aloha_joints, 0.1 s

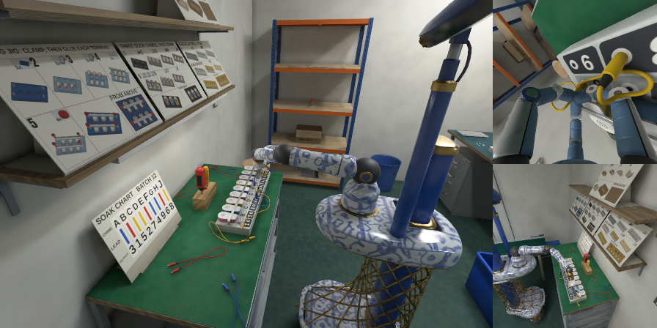R joints 4 85 -59 62 30 28 -65, 586 -481 69, 6 -72 -69, 85 40 -34, 1, tips 0 -8 133, 6 4 130, -8 7 134. Torso joints 590. Base. Camera 286 1028 837, 23 -87 -43, -97 -26 0
[0.074, 1.476, -1.033, 1.087, 0.528, 0.495, -1.134, 0.01, 0.000, -0.008, 0.133, 0.006, 0.004, 0.130, -0.008, 0.007, 0.134, 0.590, 0.000, 0.000, 0.000]

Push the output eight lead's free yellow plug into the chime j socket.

[0.072, 1.472, -1.031, 1.092, 0.528, 0.494, -1.137, 0.00, 0.000, 0.001, 0.127, 0.002, 0.001, 0.127, 0.002, -0.001, 0.125, 0.591, 0.000, 0.000, 0.000]
